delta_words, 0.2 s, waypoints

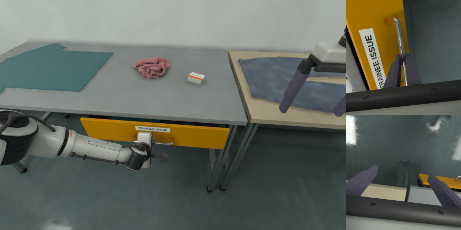R 369 297 342, 0 100 0, -100 0 10, 128. L -96 626 484, 8 67 74, -6 75 -66, 12. Base. Head 6 43. Camera 667, 0 68 73, 100 0 0

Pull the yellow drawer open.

R near 1 tipaway 0 L left 3 near 24 tipaway 0 close 11 B500500500 E499500
